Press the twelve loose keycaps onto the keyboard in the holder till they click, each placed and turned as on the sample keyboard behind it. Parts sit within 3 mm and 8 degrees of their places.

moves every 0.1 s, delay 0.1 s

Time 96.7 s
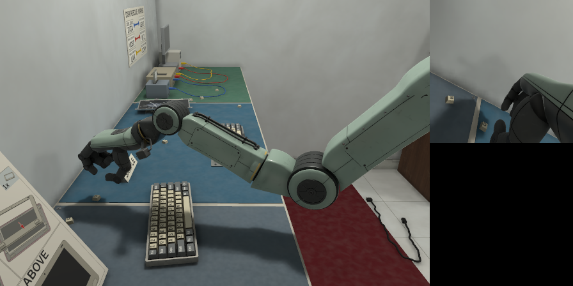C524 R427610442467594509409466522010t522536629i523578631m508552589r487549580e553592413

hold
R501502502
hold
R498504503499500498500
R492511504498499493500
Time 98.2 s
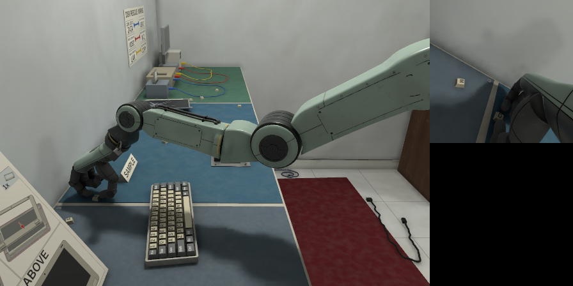C524 R421626444500600500402500518010t522536629i523578631m508552589r487549580e533572419

R500502501
R499501501
hold
Rt500503500i500497500
Rt500505500i501495500
Ri501495500
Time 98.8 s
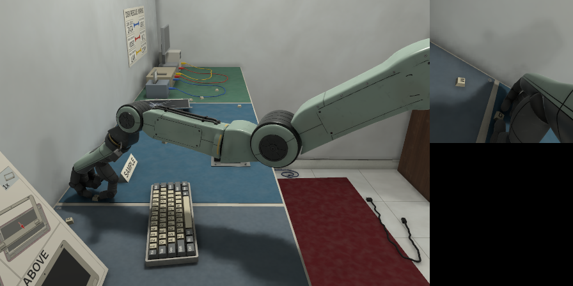C524 R421627444500600500401500517008t522537629i523576631m508552589r487549580e533572420

Ri501494500
Ri500495500
Rt500501500i500494500
Rt500499499i500498499
Rt501502498i501497497m500500498r500500498
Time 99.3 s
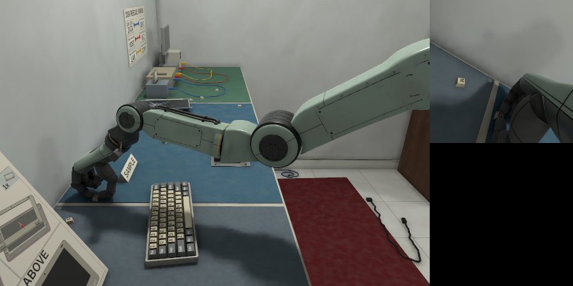C524 R421627444500600500401500517002t522539629i524569632m508552589r487549580e533572420

Rt501505497i501496496m500499496r500500496
Ri501496498
R500500501t501506498i501495498m500500496r500500497
R500496501m500500496r500500497
R499491502t500506498m500500496r500500497
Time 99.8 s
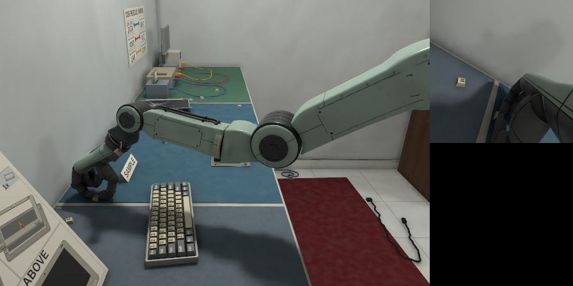C524 R422626444500600500401500517002t523539629i525569631m508552584r487549575e534572419

R499484502m500500496r500501497
R500483501m500500496r500501497
R500491501
Rm500501497r500501497
hold
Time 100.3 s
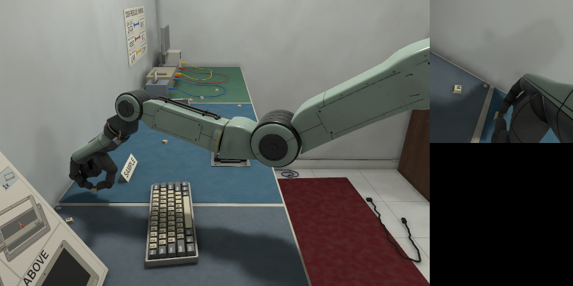C524 R421620444500600500401500517002t522540629i525569631m508552577r487550569e533571420

hold
Rm500502499r500501499
hold
R499501501
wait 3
R502491504
